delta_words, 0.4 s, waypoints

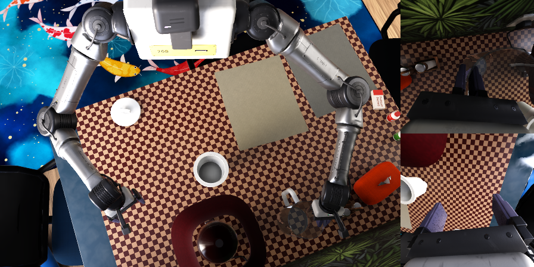R -252 1220 74, 21 96 -17, -80 7 -60, 94. L 428 1287 34, 0 89 -47, -100 -3 -6, 11. Base. Camera 2297, 0 96 27, 100 0 0

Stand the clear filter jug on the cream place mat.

R near 1 L left 37 up 15 near 2 tipleft 1 close 10 B500500500
